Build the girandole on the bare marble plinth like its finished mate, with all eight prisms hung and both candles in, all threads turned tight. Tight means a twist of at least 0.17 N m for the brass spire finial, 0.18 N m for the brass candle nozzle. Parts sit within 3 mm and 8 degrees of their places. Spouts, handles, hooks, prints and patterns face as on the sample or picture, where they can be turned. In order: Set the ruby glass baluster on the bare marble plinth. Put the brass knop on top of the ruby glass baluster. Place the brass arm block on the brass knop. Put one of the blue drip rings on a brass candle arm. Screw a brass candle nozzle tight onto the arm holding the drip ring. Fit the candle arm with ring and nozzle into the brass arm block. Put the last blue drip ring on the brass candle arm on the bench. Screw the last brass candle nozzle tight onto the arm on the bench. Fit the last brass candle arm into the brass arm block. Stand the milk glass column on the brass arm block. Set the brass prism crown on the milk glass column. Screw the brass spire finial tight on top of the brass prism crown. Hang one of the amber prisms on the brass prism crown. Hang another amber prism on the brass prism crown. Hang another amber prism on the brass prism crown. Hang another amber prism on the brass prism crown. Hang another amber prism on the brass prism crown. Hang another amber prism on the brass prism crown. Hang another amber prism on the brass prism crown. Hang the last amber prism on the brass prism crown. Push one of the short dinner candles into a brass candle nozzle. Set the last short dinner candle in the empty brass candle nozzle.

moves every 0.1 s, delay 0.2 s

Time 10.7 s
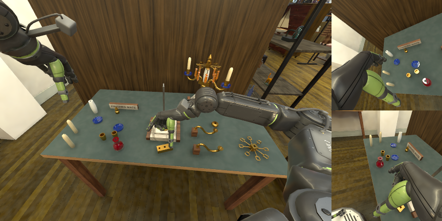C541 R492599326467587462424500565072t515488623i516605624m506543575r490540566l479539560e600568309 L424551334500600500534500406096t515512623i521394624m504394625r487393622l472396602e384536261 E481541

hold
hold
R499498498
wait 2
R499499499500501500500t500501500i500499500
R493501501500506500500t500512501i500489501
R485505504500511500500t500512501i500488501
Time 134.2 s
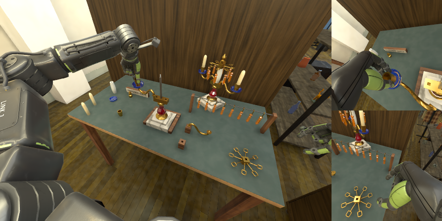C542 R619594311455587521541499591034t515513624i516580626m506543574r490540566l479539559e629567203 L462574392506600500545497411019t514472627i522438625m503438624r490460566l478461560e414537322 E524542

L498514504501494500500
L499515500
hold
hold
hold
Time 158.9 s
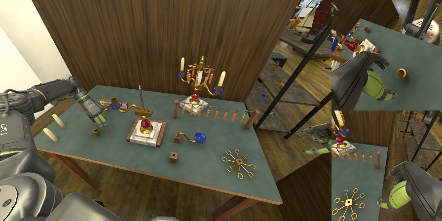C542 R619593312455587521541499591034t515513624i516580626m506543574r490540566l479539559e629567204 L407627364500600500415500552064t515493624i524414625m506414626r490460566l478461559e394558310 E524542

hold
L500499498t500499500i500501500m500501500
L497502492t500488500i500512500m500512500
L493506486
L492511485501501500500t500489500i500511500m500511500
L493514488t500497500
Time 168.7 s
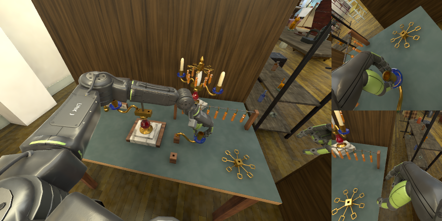C542 R618594311455587521541499591034t515513624i516580626m506543574r490540566l479539559e628567203 L540622342496600500400496496021t516471624i524435625m506436624r490457556l478458551e445555334 E524542

L499499499502492502500t500502500i500498500m500498500
L499499499502480501500t500503500i500496500m500496500
L498500499502471500500e502497500
L499499499502466500500t500502500e502512501
L499499499502463499500t500502500m500499500r500501502l501502502
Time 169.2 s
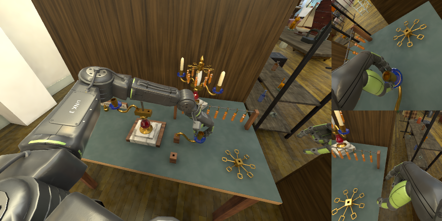C542 R618594311455587521541499591034t515513624i516580626m506543574r490540566l479539559e628567203 L540622342493600502403494476027t516474624i524431625m506432625r490457556l478458551e446550334 E524542

L500498500503458499500m500499500
L501500499503451499500t499501500r500502506l501502503e532506500
L501499499504447499500t499501500l500501505
L501498500504445499500e548505495
L500498500504445500500r500500502l500500503
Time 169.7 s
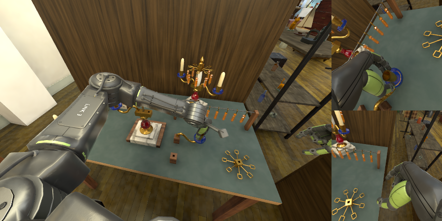C542 R618595311455587521541499591034t515513624i516580626m506543574r490540566l479539559e628567203 L540623342494600501449498414030t515476624i524430625m506430625r490459560l479461554e458556333 E524542

L499499500504446500500m500499500r500500502
L499499499503446500500r500500502l501500502e545511485
L499500499503445500500r500500502e544508482
L500499499503452500500r500500502
L500498499503462499500e529508485
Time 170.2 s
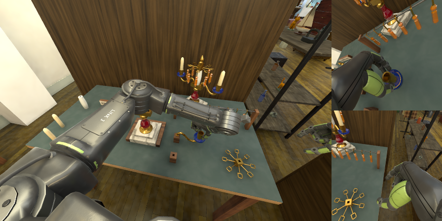C542 R618593311455587521541499591034t515513624i516580626m506543574r490540566l479539559e628567204 L540621342494600501547504412031t515476624i524430625m506430625r490460564l479461559e482560327 E524542

L499499500502476500500e516501490
L498499500501490500500
hold
hold
Li500502500
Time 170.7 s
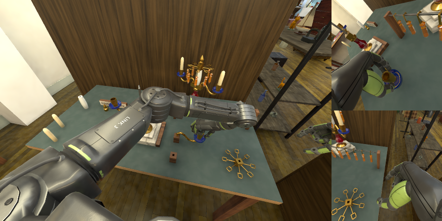C542 R618593311455587521541499591034t515513624i516580626m506543574r490540566l479539559e628567204 L540621342493600502583506445031t515476624i524430625m506429625r490460566l479461559e490561323 E524542

L499499500500501500500t500496500i500505500m500504500
L499499500500504500500i500505500
L499499499499514500500t500496500i500505500m500504500e493490504
L498499499498526500500t500497500i499505500m500504500e488481508
L498499499497539500500t500501500i499501500m500499500
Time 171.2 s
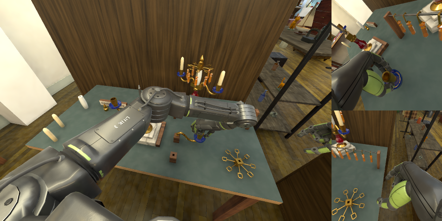C542 R618593311455587521541499591034t515513624i516580626m506543574r490540566l479539559e628567204 L540621342493600502580506441025t515473624i524435625m506433625r490460566l479461559e488560324 E524542

L498500499496549501500t500495499i499503499m500501499r500500499e467483515
L497500499496554501500t500489497i499504498m500503498r500500497l500500498
L498499499496554500500t500486496i499507498m500506498
L498499499496554500500r500500497l501500497
L497499499497553500500i499507498r500500497
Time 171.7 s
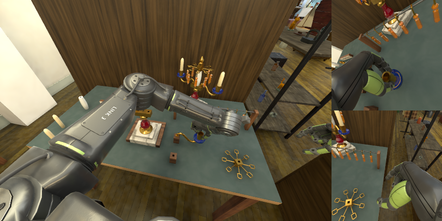C542 R618594311455587521541499591034t515513624i516580626m506543574r490540566l479539559e628567204 L540623342493600501509502400022t516472624i523436625m506434624r490460564l479461558e470552331 E524542

L497499500496554500500l501499497e456494505
L497499500496553501500i499508498r500500497
L497499500497545500500l500500498
L497499501497537500500t499489497m500506498r500499497l500500498
L498500502497534500500
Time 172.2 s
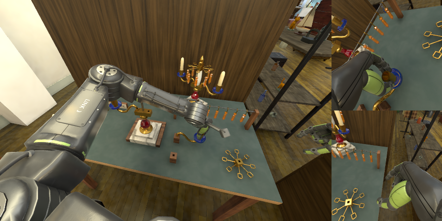C542 R618593311455587521541499591034t515513624i516580626m506543574r490540566l479539559e628567204 L540622342493600502417495444021t516471624i524436625m506434624r490460560l479460554e449549334 E524542

L498500502497532500500
L498499502498529500500r500499498l500499498
L498499502498519500500
hold
L498499500499501500500i499507498r499499499l500499499
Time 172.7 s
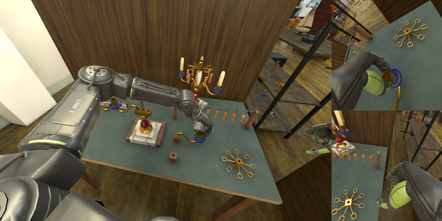C542 R618593311455587521541499591034t515513624i516580626m506543574r490540566l479539559e628567203 L540622342494600502400494493021t515471624i524436626m507434624r490458557l479460552e446552334 E524542

Le502497500
hold
hold
L499499501500499500500t499490497i499506498m499505498
L499499501500496500500t500496499i500503499m500502499
